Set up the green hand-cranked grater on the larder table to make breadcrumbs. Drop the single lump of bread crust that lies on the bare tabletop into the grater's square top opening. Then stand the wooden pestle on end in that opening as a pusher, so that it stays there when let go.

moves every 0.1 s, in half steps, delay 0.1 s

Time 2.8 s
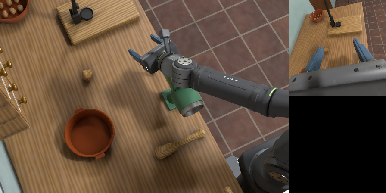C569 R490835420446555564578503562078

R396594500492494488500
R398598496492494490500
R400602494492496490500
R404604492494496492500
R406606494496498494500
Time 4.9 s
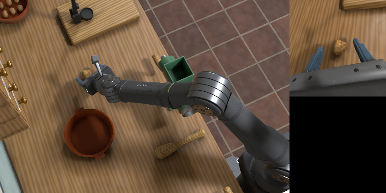C569 R444895423451567556575500566078

R494522506
R498512502
hold
R500502500
hold
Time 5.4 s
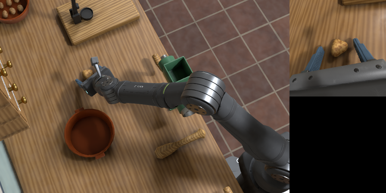C569 R443899424451567556575500566078

hold
R500500500500500500460
R500500500500500500460
R500500500500500500460
R500500500500500500460
R500500500500500500460
R500500500500500500490
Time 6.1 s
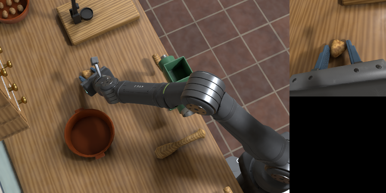C569 R443899424451567556575500566043

R500500500500500500490
R500500500500500500490
R500502500500500500490
R500502500500500500490
R500502500500500500490
hold
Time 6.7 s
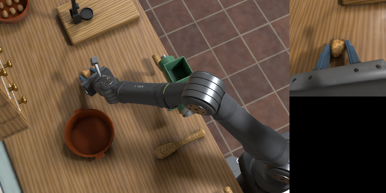C569 R443899424451567556575500566041

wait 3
R502486500
R508466498
R522434496500500498500
R538408495500502494500
R560396491498500494500
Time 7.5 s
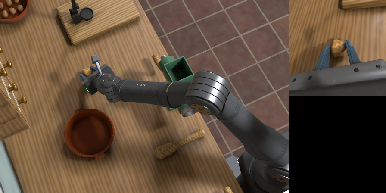C569 R446889423452567556575499566041

R578402486496500492500
R594404484496500492500
R604408482496500492500
R604414480
R604418480496498496500
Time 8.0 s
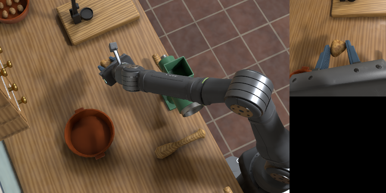C569 R469863419455571554575497566041

R608416480496498498500
R606418478494498500500
R611416471
R605422468
R609422462498500500500
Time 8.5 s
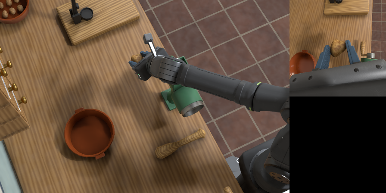C569 R498841412455573551574499568041

R603432460
R601452460500500502500
R589480464502500502500
R557512477502500502500
R530530487
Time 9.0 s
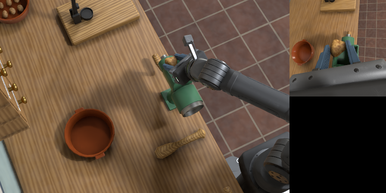C569 R523829402453572551573500568041

R510528498
R502516500
hold
hold
hold
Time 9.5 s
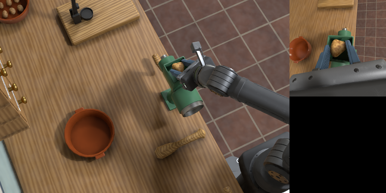C569 R525834401453572551573500568041

R500500500500500500516
hold
hold
hold
hold
hold
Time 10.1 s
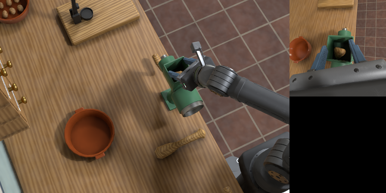C569 R525834401453572551573500568057

hold
hold
R506486498498500500491
R514474494494504504500
R536476485480518510500
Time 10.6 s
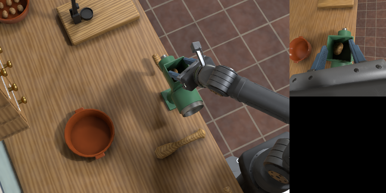C569 R526832401453572550574501568055

R557492475464530517500
R569514466454538521500
R571536466449544523500
R569552468449546523500
R569560468449548523500
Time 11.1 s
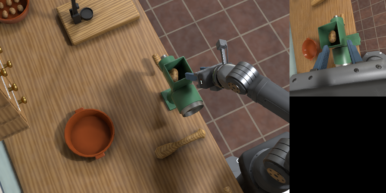C569 R542835394453580537587535534048

R565568471448548519500
R563574475448550515500
R558584479448548511500
R554590479446548507500
R537586475444546507500
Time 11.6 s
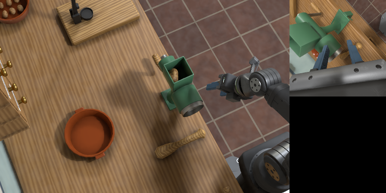C569 R559855387452586518581552473048

R523578467440544507500
R505562460436540509500
R487550452434536511500
R471542447434532511500
R459540443432530510500
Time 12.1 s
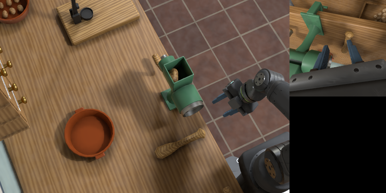C569 R561873376446583488557526422048

R449544445442522507500
R447552451454514505500
R457548465472508503500
R474532481490502500500
R488516492
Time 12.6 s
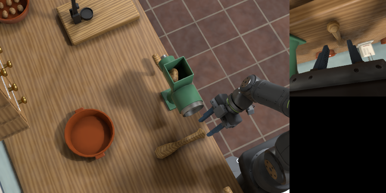C569 R549885364438570465543493410048

R496506498
hold
hold
R494510498
R488522494
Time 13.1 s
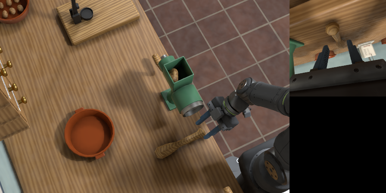C569 R548886364438571465543493410048

R480538488
R474548485
R474546487500502500500
R480536488
R488522492
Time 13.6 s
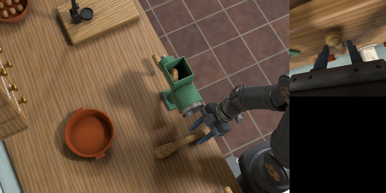C569 R542897361438570465543493410048

R492512496
hold
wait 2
R500500500500500500460
R500500500500500500460
R500500500500500500460
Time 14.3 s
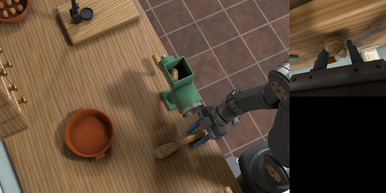C569 R540899360438571465543493410048

hold
R500500500500500500467
hold
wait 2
R510490496498502500500
R524474493498504500500
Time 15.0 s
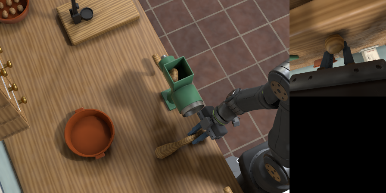C569 R541898360438570465542493410024

R544444491502504502500
R554422489508504506500
R552412491522496508500
R540410499534486509500
R526410507542474509500
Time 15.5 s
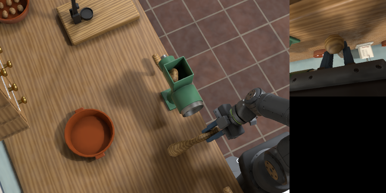C569 R553879358435572474544508411024

R514404514550462507500
R501400524556454503500
R491398528558450501500
R481398534556452499500
R473394543558458497500
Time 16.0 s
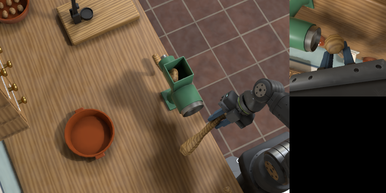C569 R553853364442580488574546450024

R465394549556462497500
R457392553556466497500
R453396555556468497500
R453396557558466495500
R455400559560464491500
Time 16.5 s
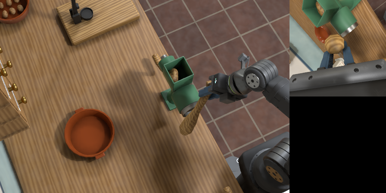C569 R542824378446583513584553505024

R457404559560466487500
R457406559562466483500
R459412559562466481500
R461426557560468479500
R461444555557472477500
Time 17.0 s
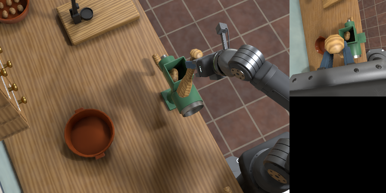C569 R531800394452576543581521554024

R469472545544480481500
R483506526526488491500
R492520510512494498500
R498512502
R500504500
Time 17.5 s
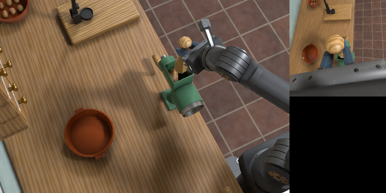C569 R527799401453570554576500565024

hold
hold
R502506500500500500506
R504516498
R506530496500500498500
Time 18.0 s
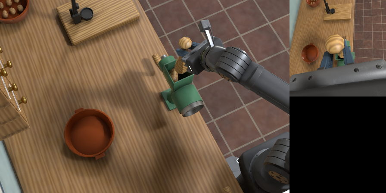C569 R527801401453570554576500565024

R508544496
R506552498
R506552498
R504544498
R502532498
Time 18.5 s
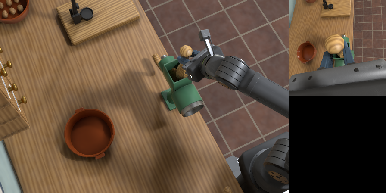C569 R528813400454570554576499565025

R500526500
R500522500
R500516500
R500510500
R500504500498500500500
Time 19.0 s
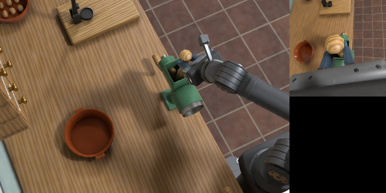C569 R528818400454570554576499565025

hold
hold
R500504500500500500540
R500504500500500500540
R500504500500500498540
R500504500498500498540
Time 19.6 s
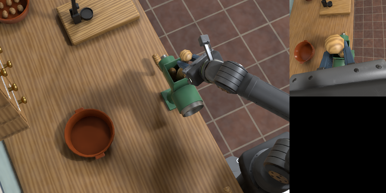C569 R529819400454570554576499565048

R500500500500500500522
hold
R500498498500500500500
R504492494
R512484488
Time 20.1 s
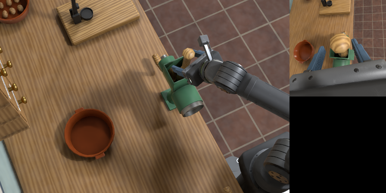C569 R529818399454570554576499565070

R521468476
R529454465
R537440455
R539438453
R539440455
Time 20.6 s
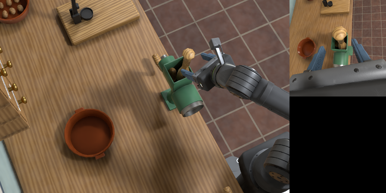C569 R537806390454570554576499565070

R535448459
R525462469
R516478484
R506490494
hold
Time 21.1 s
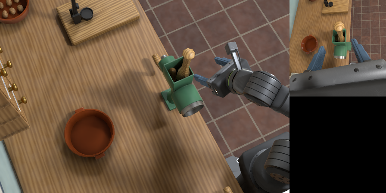C569 R543797383454570554576499565070

hold
hold
hold
hold
hold
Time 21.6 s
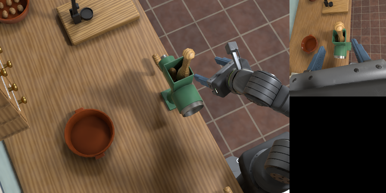C569 R543797383454570554576499565070

hold
hold
hold
hold
hold
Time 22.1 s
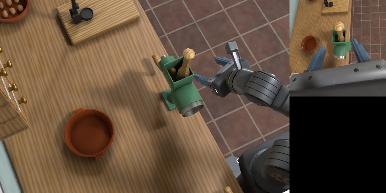C569 R543797383454570554576499565070

done
